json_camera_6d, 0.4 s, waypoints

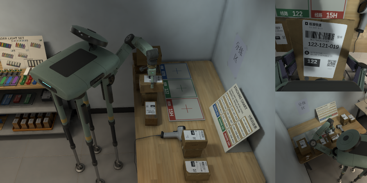R 99 -71 1756, 0 72 69, 8 69 -72, 119. Base. Camera 1438, -1 -73 -69
{"arm": {"position": [0.099, -0.071, 1.756], "rotation": [0.997, -0.058, 0.056, 0.081, 0.692, -0.718], "gripper": 0.119}, "base": [0.000, 0.000, 0.000]}

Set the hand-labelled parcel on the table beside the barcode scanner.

{"arm": {"position": [0.102, 0.031, 1.648], "rotation": [0.998, -0.053, 0.045, 0.069, 0.689, -0.721], "gripper": 0.113}, "base": [0.000, 0.000, 0.000]}
